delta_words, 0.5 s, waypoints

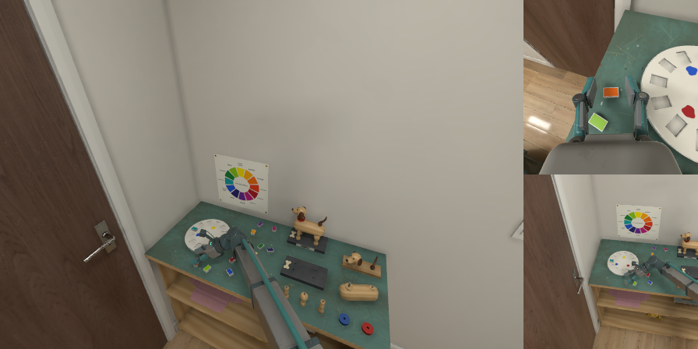R -295 839 696, -83 56 4, 4 0 100, 47. Base. Camera 894, 0 51 86, 100 0 0

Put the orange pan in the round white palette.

R left 1 down 29 near 1 tipaway 0 B500500500
